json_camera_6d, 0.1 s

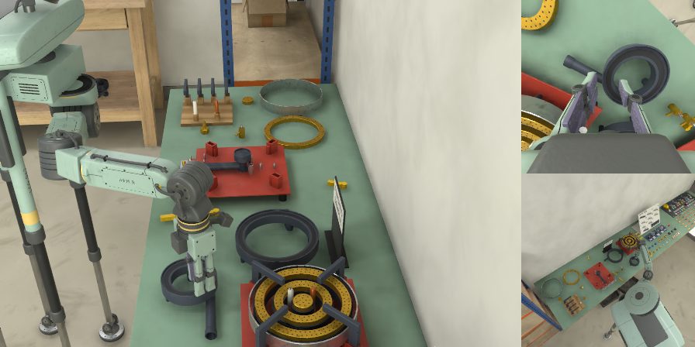R -130 222 1319, 1 83 56, -56 -46 69, 36. Base. Camera 1005, -1 -83 -56
{"arm": {"position": [-0.130, 0.222, 1.319], "rotation": [-0.826, 0.321, -0.462, -0.563, -0.457, 0.689], "gripper": 0.036}, "base": [0.000, 0.000, 0.000]}

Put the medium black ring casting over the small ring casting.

{"arm": {"position": [-0.129, 0.230, 1.324], "rotation": [-0.823, 0.322, -0.468, -0.568, -0.449, 0.689], "gripper": 0.036}, "base": [0.000, 0.000, 0.000]}
